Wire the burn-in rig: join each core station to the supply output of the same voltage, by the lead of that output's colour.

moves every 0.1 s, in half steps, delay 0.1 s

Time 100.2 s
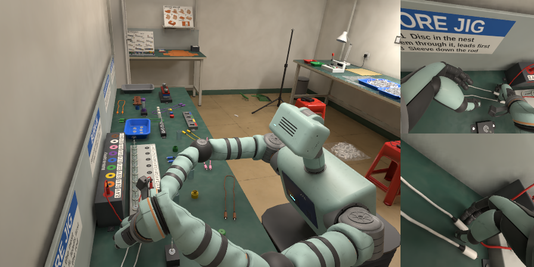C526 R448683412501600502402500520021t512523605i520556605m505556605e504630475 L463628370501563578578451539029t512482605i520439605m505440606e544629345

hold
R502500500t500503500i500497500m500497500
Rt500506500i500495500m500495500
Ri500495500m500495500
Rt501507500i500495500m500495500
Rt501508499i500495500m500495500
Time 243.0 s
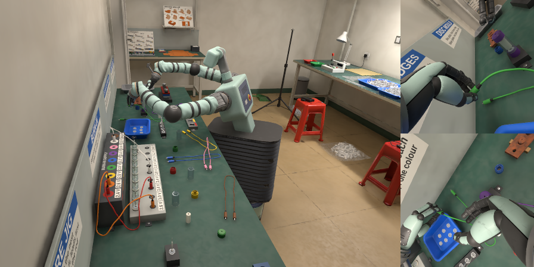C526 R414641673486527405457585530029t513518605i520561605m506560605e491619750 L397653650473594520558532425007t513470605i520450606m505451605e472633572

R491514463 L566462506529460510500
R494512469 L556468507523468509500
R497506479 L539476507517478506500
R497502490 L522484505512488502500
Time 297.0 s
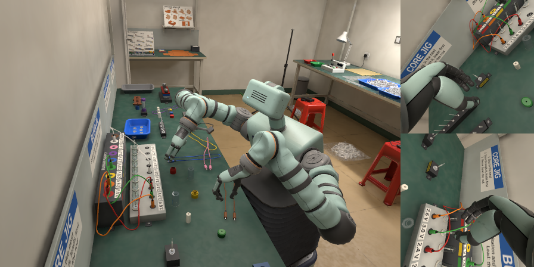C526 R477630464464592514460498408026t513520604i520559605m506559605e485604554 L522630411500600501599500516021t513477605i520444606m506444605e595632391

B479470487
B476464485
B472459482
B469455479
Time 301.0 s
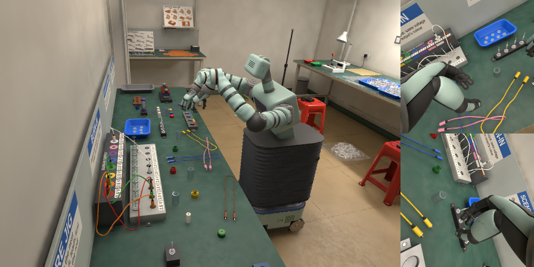C526 R482650625487598512426499433019t513524604i520556605m506555605e517618709 L500628579514589543587468537030t512482605i520440606m506439605e565621532

R489546493489506491500 L470496530527460481500
R489544493489506491500 L472496531524462483500
R491540493489506491500 L476496527522464485500
R495528495491506493500 L483496520517472490500
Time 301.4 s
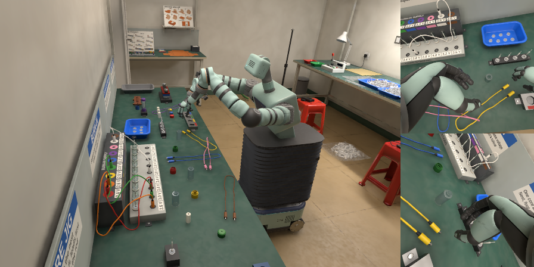C526 R479661622496600504423500436021t513523604i520556605m506556605e516625708 L493628586510577563568448552030t512482605i520440606m506439605e561618537

R496516498495504495500 L490496513511482493500
L497496508506492497500
R502500500 L501496504502498500500
hold
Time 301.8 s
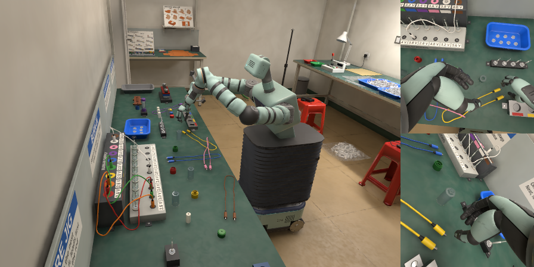C526 R478665622499600501421500438021t513523604i520556605m506556605e516627708 L490628589506571570559441555030t512482605i520440606m506439605e560618538

hold
R504506497
R509518495
R509534493
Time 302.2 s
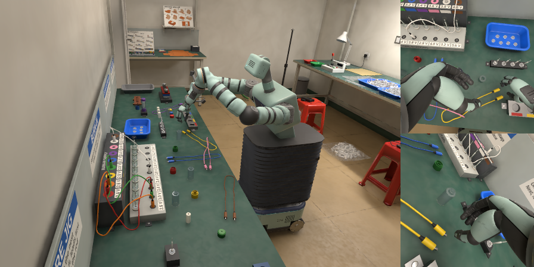C526 R479667621499600501421500438021t513523604i520556605m506556605e516628708 L490628589505571570559441556030t512482605i520440606m506439605e560618538

R509548491
R507552495
R504548499
R504538501
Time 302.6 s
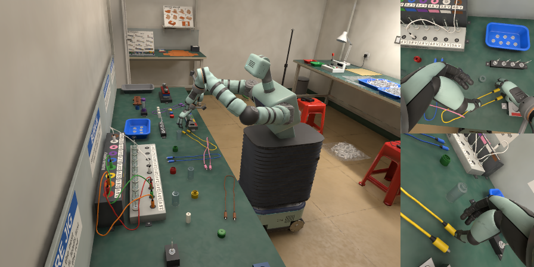C526 R480678620499600501421500438021t513523604i520556605m506556605e516635707 L490628589505571570559441556030t512482605i520440606m506439605e560618538

R502526502
R502516502
R502508500
R502502500
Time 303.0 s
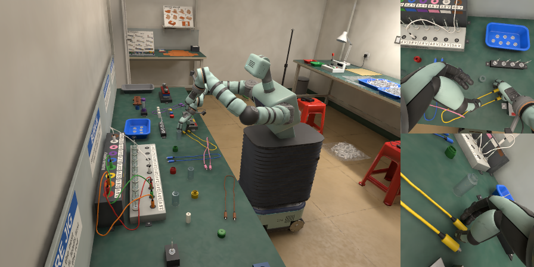C526 R480683620499600501421500438021t513523604i520556605m506556605e516638707 L490628589505571570559441556030t512482605i520440606m506439605e560618538

hold
hold
R502500500
Rt500502500i500498500m500497500
Rt500505500i500496500m500495500
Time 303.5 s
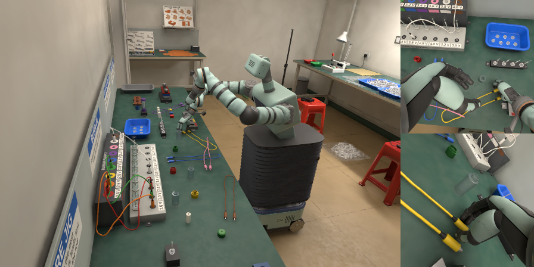C526 R480683620499600501421500438020t513523604i520556605m506555605e516638707 L490628589505571570559441556030t512482605i520440606m506439605e560618538

Rm500495500
Ri500496500m500495500
Rt500506500i500496501m500495500
Ri500496501m500495500
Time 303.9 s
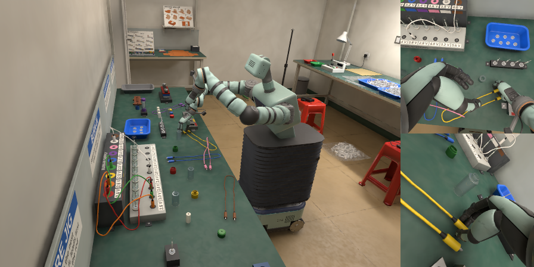C526 R480683620499600501421500438012t512525605i521551605m506549606e516638707 L490628589505571570559441556030t512482605i520440606m506439605e560618539

Rt500506500i499495500m500494500
Rt500501499i499493499m500500499
Ri500493499
Rt501508498i500498499m499496498
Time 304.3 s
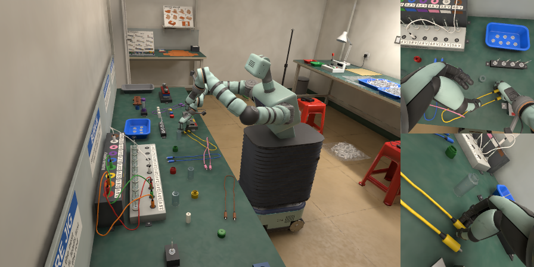C526 R480683619499600501421500438010t512525605i520546606m506548605e516638707 L490628589505571570559441556030t512482605i520440606m506439605e560618539

Rt501516496i499496498m499492498
Rt502521494i498494497m499490497
Rt503521493i498492497m499491496
Rm499490495
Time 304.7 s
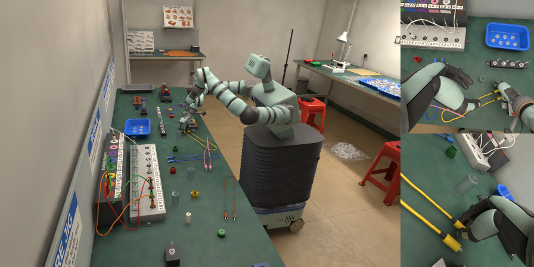C526 R480683620499600501421500438007t512527605i520547605m505547606e516638707 L490628589505571570559441556030t512482605i520440606m506439605e560618538

R502498502m500490495
R502488502 L501500504
R502472500 L501504506
R502446500 L500508512
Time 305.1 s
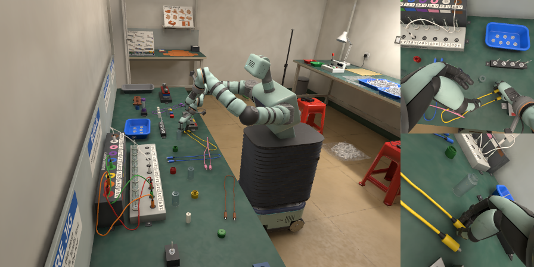C526 R480681619499600501421500438007t513527605i521547606m506546606e516636707 L490629589505571570559441556030t512482605i520440606m506439605e560618539

R504426501498500502500 L502510516
R506426501491504507500 L500514518
R510434497482510512500 L498518518
R513448496472516517500 L498518518
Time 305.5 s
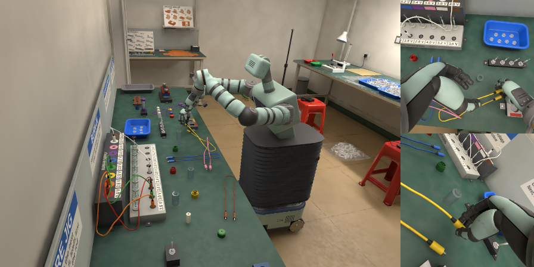C526 R481666619494600494419492441007t513527605i521547606m506546606e516630709 L489632593505571570559441556030t512482605i520440606m506439605e558620539

R517460494463520523500 L499516520
R521468493458522527500 L499516520
R523470491456522527500 L498516518
R521472491454522526500 L498518518e486522512
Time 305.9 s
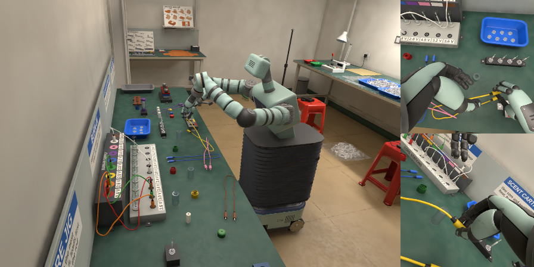C526 R484658616473591467416461462007t513527605i521547606m506546606e517634714 L489637597505571570559441556030t512482605i520440606m506439605e557622541

R521474491456524527500 L500518518
R519474490458524527500e500554484 L498516518
R519474490460520525500e501552476 L498514516
R517480492469516518500e503546478 L500510512
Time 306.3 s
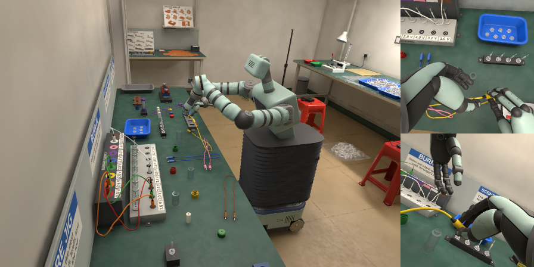C526 R487652614450569448422438492007t513527605i521547606m506546606e517645712 L488641601505571570559441556030t512482605i520440606m506439605e555626542

R511488495480510512500 L501506508
R506494497489506507500
hold
Rm498489495
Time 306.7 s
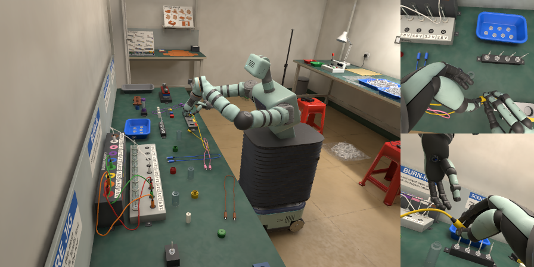C526 R488650613444561444425434503007t513527605i521547606m506546606e517650709 L488642602505571570559441556030t512482605i520440606m506439605e555626543

hold
hold
hold
L503502506498500500500
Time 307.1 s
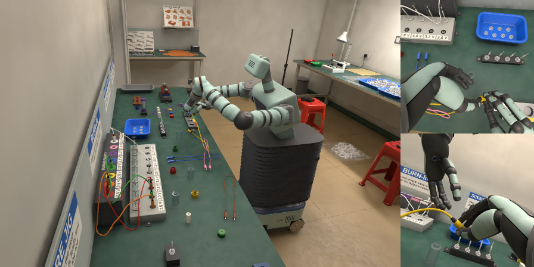C526 R488650613444561444425434503007t513527605i521547606m505546606e517650709 L488642602505571570559441556030t512482605i520440606m506439605e555626543

L506508513
L508516519496500499500
L507524525494500497500
L507524525
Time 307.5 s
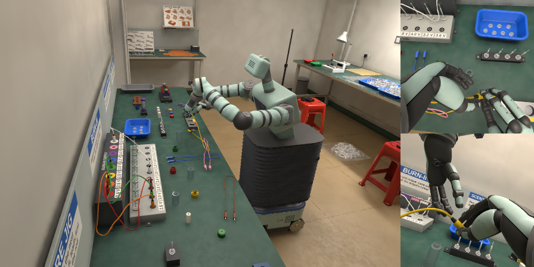C526 R488651613444561444425434502007t513527605i521547606m505546606e517650709 L488646605506573568558442557030t512482605i520440606m506439605e554627544

Rt501519494m499489494 L507518521498498500500
L506512515498498500500
L503506508
hold
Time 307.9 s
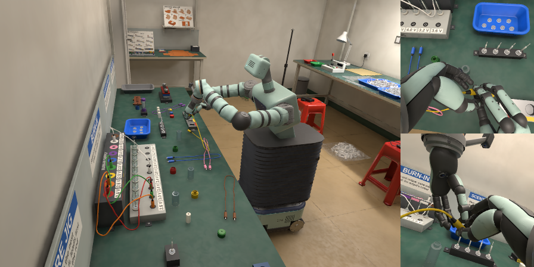C526 R488650613444561444425434502007t513527605i521547606m504546606e517650709 L489650609506574567557443559030t512482605i520440606m506439605e553628546

hold
Lt500496500i500505500m500502500
Lt500494500i500507500m500505500
Lt500494500i500507499
Lt500495500i500507499m500505500
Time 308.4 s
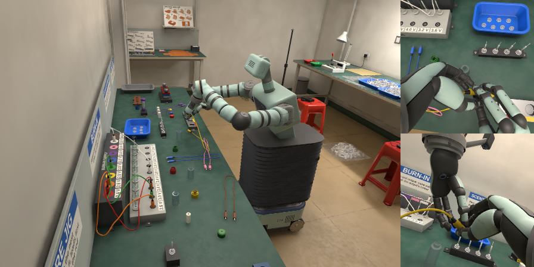C526 R488651613444561444425434502007t513527605i521547606m504546606e517650709 L489650609506574567557443559022t513478605i520445606m506442605e553628546

Lt500496500i500506500m500505500
Lt500495500m500505500
Lt500495500i499500500m500505500
Lt500495500m500505500
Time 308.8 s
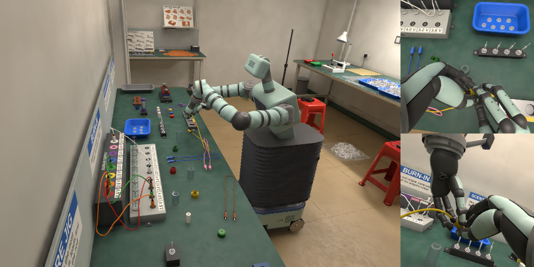C526 R488651613444561444425434502007t512527605i520546606m504546606e517650709 L489650609506574567557443559011t513473605i521450606m506448605e553628546

Lt500495500m500505500
Lt500498500i500502500m500501500
Lt500494498i500505499m499502499
Rm500489493 Lt501490496i499507498m499504497
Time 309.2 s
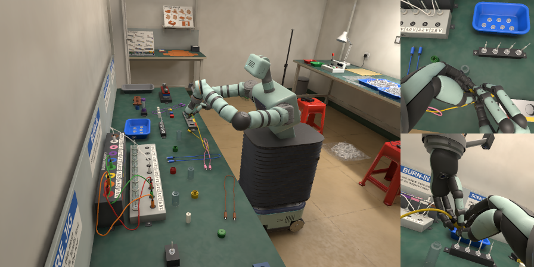C526 R488651613444561444425434502007t512527605i520546606m504546606e517650709 L489650609506574567557443559008t513470605i520450606m506450606e553628546

Lt501488495i499507497m499506496
Lt501493497i499505498m500504498
Lm500503499
hold
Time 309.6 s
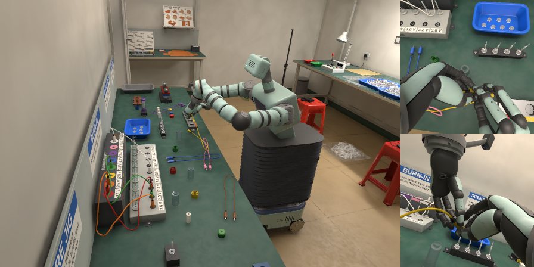C526 R488650613444561444425434502006t513526605i520546606m503544604e517650709 L489650609506574567557443559006t513469604i520451605m505452605e553628546

Rt500520493
Rt499515496i498494498m502492496
Rt500505499i499498499m501497499
Rt500499500i500501500m499500500
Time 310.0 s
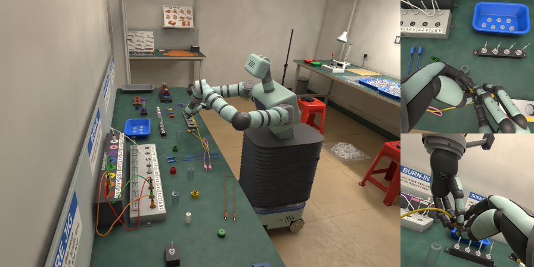C526 R488650613444561444425434502007t513525606i520547606m504545605e517650709 L489650609506574567557443559006t512469604i520451605m505451605e553628546

Rt500499500m498501500
Rt500499500i500502500m499502500
Rt500498500i500503500m499503500
Rt500496499i500508500m500506500
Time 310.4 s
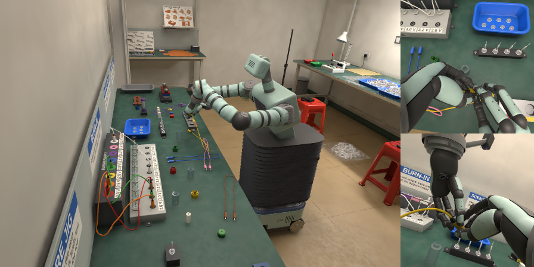C526 R488650613444561444425434502012t513523606i520549606m502547605e517650709 L489650609506574567557443559006t513469604i520451605m505451605e553628546

Ri500508500m501508500
Rt500499499i500505500m502507500
hold
R504494502t500502500m502502501
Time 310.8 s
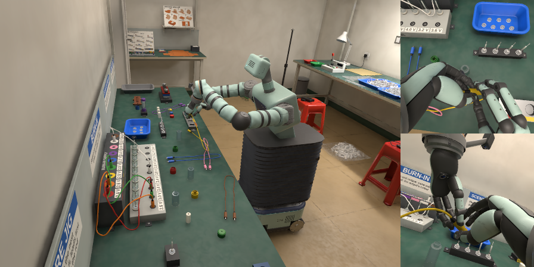C526 R488651613444561444425434502022t513521605i520556606m504555605e517650709 L489650609506574567557443558006t513469604i520451605m505451605e553628546

R507490507
R514484514
R523476523502498500500 L504496501498502502500
R526472530506496497500 L506496501496506501500
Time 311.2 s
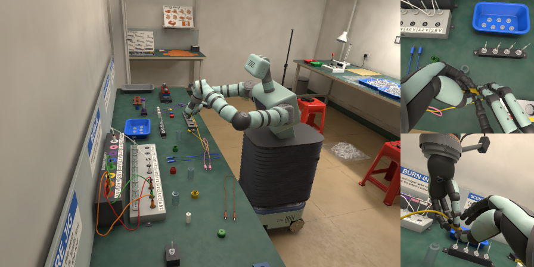C526 R491648616444561444425433502021t513522605i520556606m505556606e517649712 L489650609506575566558443558006t513469604i520451605m505451605e553628546

R519484527515492490500 L512494500491516505500
R505502523526486485500e501452536 L518492498485526510500
R494518519535480480500 L525488497478536515500
R486526514539478477500 L529486496474544517500
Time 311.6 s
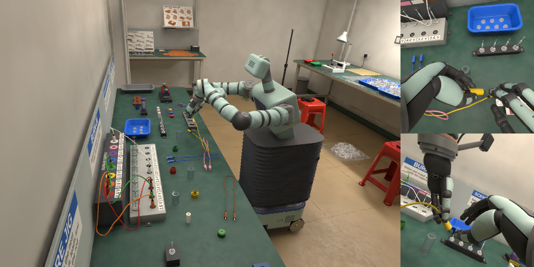C526 R493649621457576452420443482021t513523605i520556606m505556606e518640719 L493649608512582556572454552006t513469604i520451605m505451605e553628545

R484530514541478477500 L533488496471546519500
R484532514541476475500 L533488496471546519500e503510494
R484530512541476475500 L533486496470548516500e501512496
R484530512541476477500 L533488496470548516500
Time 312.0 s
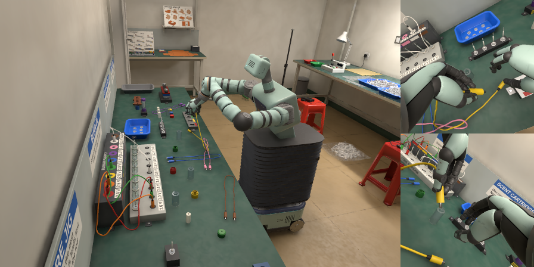C526 R489657625479594473417469453021t513523605i520556606m505556606e518632722 L500647606515594530592475530006t513469604i520451605m505451605e554628543

R484530512539478477500 L533488496472546517500
R487528510535480478500 L531488496476540515500
R493520507526484483500 L525490497482530512500
R498512504517490490500 L516494500487520506500
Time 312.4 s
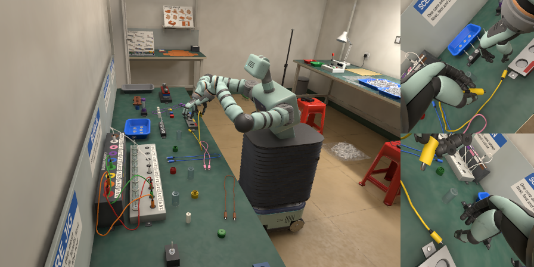C526 R487664627497600497423496436021t513523605i520556606m505556606e517628717 L505646604510599508599490504006t513469604i520451605m505451605e556629540

R498504504509496495500 L508496501494510503500
hold
hold
R504496501500500502500 L504496501
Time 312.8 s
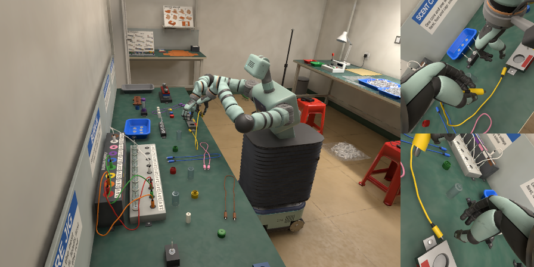C526 R486665628500600501424500435021t513523605i520556606m505556606e517628716 L506646604509599505600491500006t513469604i520451605m505451605e556629540

hold
R502498500
hold
hold
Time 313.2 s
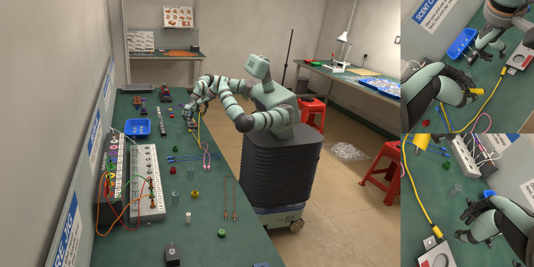C526 R486665628499600501424500435021t513523605i520556606m505556606e517628716 L506646604509599505600491500006t513469604i520451605m505451605e556629540

hold
hold
hold
R506504499500508500500
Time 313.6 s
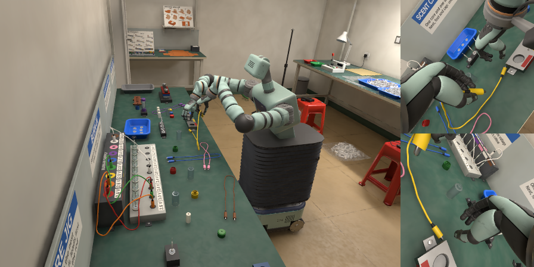C526 R486665628499600501424500435021t513523605i520556606m505556606e517628716 L506646604509599505600491500006t513469604i520451605m505451605e556629540

R510514497502518500500
R513530496502526500500
R515544494500530500500
R513552496500522500500
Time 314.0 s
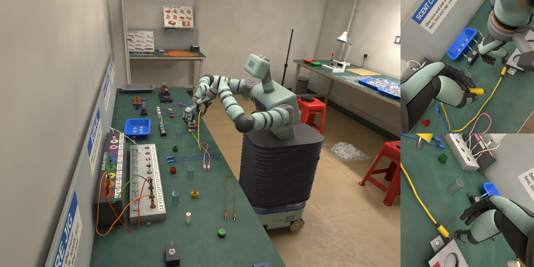C526 R489672627499600501414500450021t513523605i520556606m505556606e516629713 L506646604509599505600491500006t513469604i520451605m505451605e556629540

R508552499500512500500
R504542501
R502530500
R502518500
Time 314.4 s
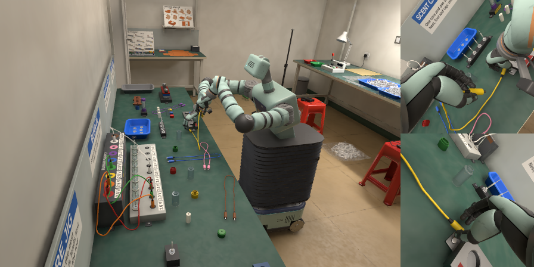C526 R489682627500600501411500454020t513523605i520556606m505556606e516634712 L506646604509599505600491500006t513469604i520451605m505451605e556629540

R504510501
R502512502
Rt501498500
hold
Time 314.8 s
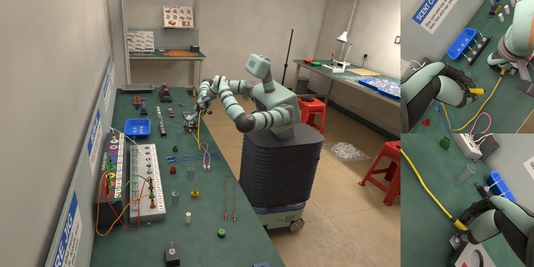C526 R490682626500600501411500454019t512524604i520556606m505556606e516635712 L507646604509599505600491500006t513469604i520451605m505451605e556629540

hold
R500492502t501497501
R500470502
R499436506
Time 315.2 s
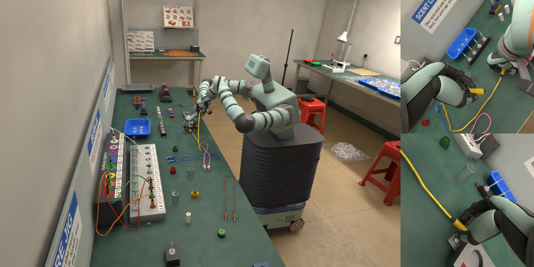C526 R489680627500600502411501454021t513522604i520556606m505556606e516633712 L506646604509599505600491500006t513469604i520451605m505451605e556629540

R499416510500500502500t500501500
R498434514t500501500
R494462515500500502500
R495482509
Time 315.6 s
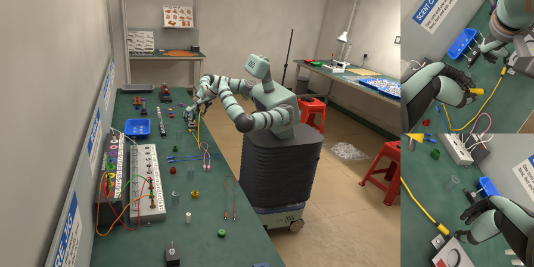C526 R488667629499600501411500454021t513522605i520556606m505556606e517626714 L506645604509599505600491500006t513469604i520451605m505451605e556629540

hold
hold
hold
hold
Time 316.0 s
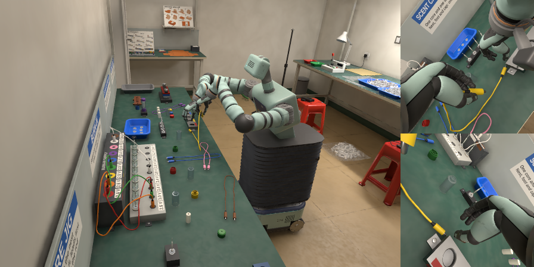C526 R488667630499600501411499454021t513522605i520556606m505556606e517626714 L506646604509599505600491500006t513469604i520451605m505451605e556629540

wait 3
R502498500
hold
Lt501494498i498506498m500503498
hold
R504500497
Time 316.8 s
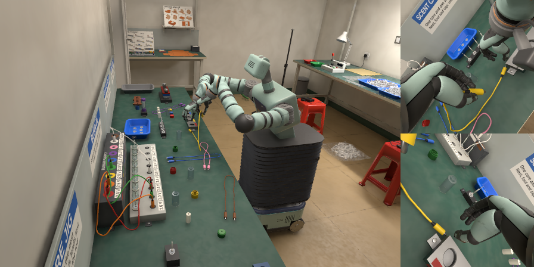C526 R488667629499600501411500454021t513522605i520556606m505556606e517626714 L506646604509599505600491500006t512470604i520451605m505452604e556629540

R509504489
R515510480
R520518468
R520524468498500498500
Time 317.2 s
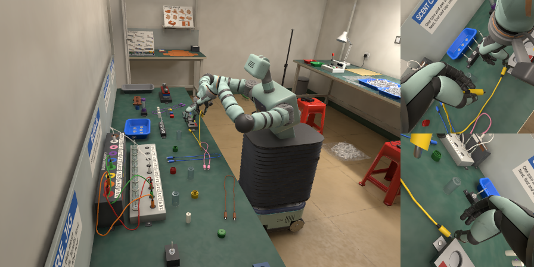C526 R490670625499600502411500454021t513522605i520556606m505556606e516627710 L506646604509599505600491500006t512470604i519451605m505452604e556629540

R515528478
R507530489
R504532497
R502532502
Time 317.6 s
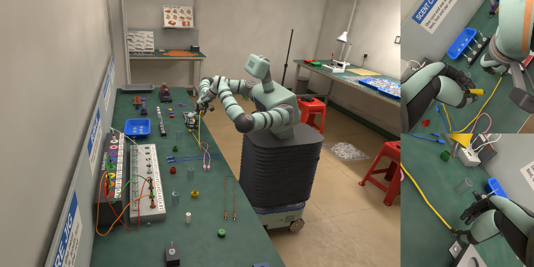C526 R492677622500600501411500454021t513522605i520556606m505556606e515632707 L506646604509599505600491500006t512470604i519451605m505452604e556629540

R502530502
R504524501
R502514500
R502508500e501502496
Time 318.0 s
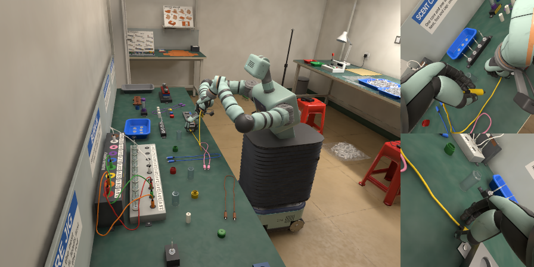C526 R492683622500600501411500454021t513522605i520556606m505556606e515635707 L506646604509599505600491500006t512470604i519451605m505452604e556629540

hold
hold
hold
Rt500505500i500494500m500494500
hold
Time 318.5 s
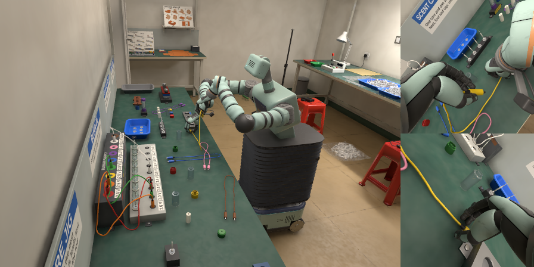C526 R492683622500600501411500454021t513522605i520556606m505556606e515634707 L506646604509599505600491500006t512470604i519451605m505452604e556629540

Rt500506500i500493500m500494500
Rt500505500i500492500m500494500
R504500502t500505500i500492499m500494500
Rt500505500i499491499m500494500
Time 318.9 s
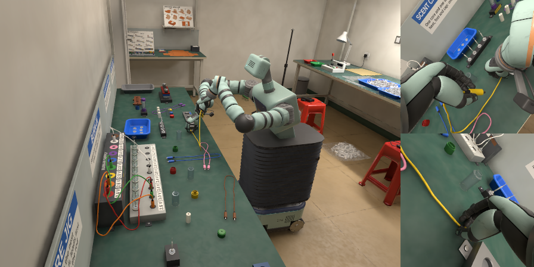C526 R492683622499600501411500454008t513529605i521550607m505548606e515634707 L506646604509599505600491500006t512470604i519451605m505452604e556629540

Rt500504498i499497498m500498498
Rt500510497i499494498m500494497
Rt501514495i498492497m500491496
hold
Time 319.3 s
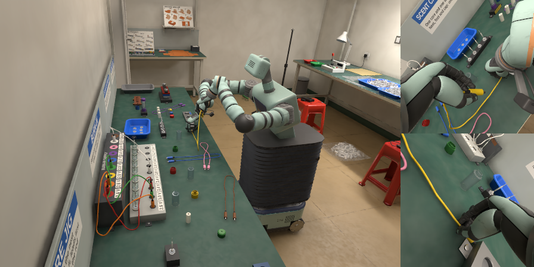C526 R492683622500600501411500454003t513530605i520545606m505547606e515634707 L506646604509599505600491500006t512470604i519451605m505452604e556629540

Ri498493498m499492497
hold
R502498500
R502496500 Lt500493498m500502499
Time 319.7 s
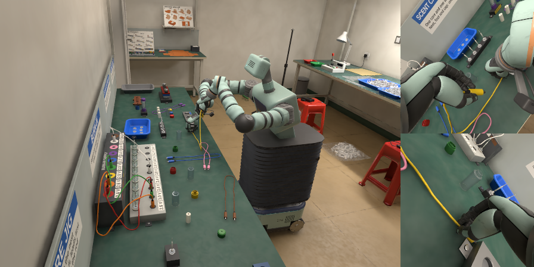C526 R492683622500600501411500454002t513530605i520544606m505546606e515634707 L506646604509599505600491500006t512470604i519451605m505452604e556629540

R499492496
R493490489t500512497i499495498m500493497
R490492485t500510497m500494497
R488496482i499496498
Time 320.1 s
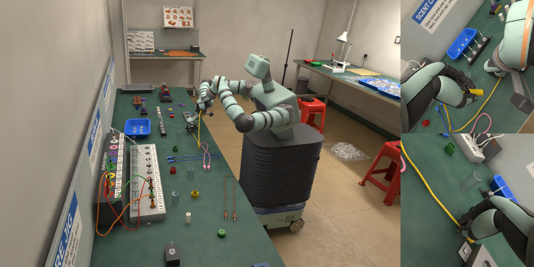C526 R491682620500600501411500454002t513530605i520543606m505546606e515634705 L506646604509599505600491500006t512470604i519452605m505452604e556629540

R492500487
R497502494
R500502498t500509498i499497499m499495498
Rt500502499i499503500m500501499
